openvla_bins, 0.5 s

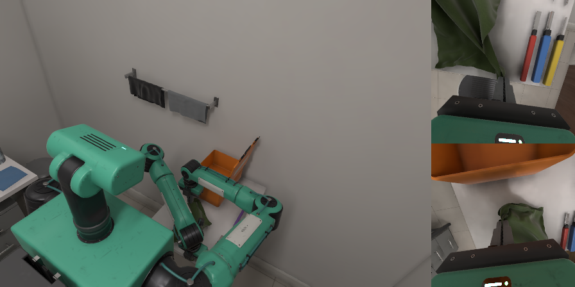R -121 272 1220, -8 77 64, 88 36 -32, 3. L -89 471 1062, -1 67 75, 87 37 -32, 2. Base. Camera 1063, 10 -79 -61

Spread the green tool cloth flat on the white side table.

127 127 129 130 128 128 8 128 127 129 129 128 128 0 128 128 128
